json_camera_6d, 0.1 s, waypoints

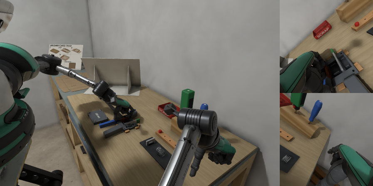R 197 209 478, -1 91 40, 84 -21 49, 71, tips 15 -12 123, 15 105 124, 7 43 75, -9 40 66, -21 39 59. L -84 140 868, 0 92 40, -85 22 -49, 24, tips 16 -20 106, 16 -74 107, 7 -44 64, -10 -41 58, -21 -41 53. Base. Camera 508, 0 -92 -40
{"right": {"position": [0.197, 0.209, 0.478], "rotation": [-0.536, -0.345, 0.771, 0.844, -0.210, 0.493], "gripper": 0.071, "thumb": [0.015, -0.012, 0.123], "index": [0.015, 0.105, 0.124], "middle": [0.007, 0.043, 0.075], "ring": [-0.009, 0.040, 0.066], "little": [-0.021, 0.039, 0.059]}, "left": {"position": [-0.084, 0.140, 0.868], "rotation": [0.532, 0.339, -0.776, -0.847, 0.216, -0.486], "gripper": 0.024, "thumb": [0.016, -0.020, 0.106], "index": [0.016, -0.074, 0.107], "middle": [0.007, -0.044, 0.064], "ring": [-0.010, -0.041, 0.058], "little": [-0.021, -0.041, 0.053]}, "base": [0.000, 0.000, 0.000]}

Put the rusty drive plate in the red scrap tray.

{"right": {"position": [0.198, 0.209, 0.478], "rotation": [-0.536, -0.345, 0.771, 0.844, -0.210, 0.493], "gripper": 0.071, "thumb": [0.015, -0.012, 0.123], "index": [0.015, 0.105, 0.124], "middle": [0.007, 0.043, 0.075], "ring": [-0.010, 0.040, 0.065], "little": [-0.021, 0.039, 0.059]}, "left": {"position": [-0.084, 0.136, 0.866], "rotation": [0.532, 0.338, -0.776, -0.846, 0.219, -0.485], "gripper": 0.010, "thumb": [0.016, -0.023, 0.106], "index": [0.017, -0.072, 0.107], "middle": [0.007, -0.045, 0.064], "ring": [-0.010, -0.040, 0.059], "little": [-0.021, -0.041, 0.053]}, "base": [0.000, 0.000, 0.000]}
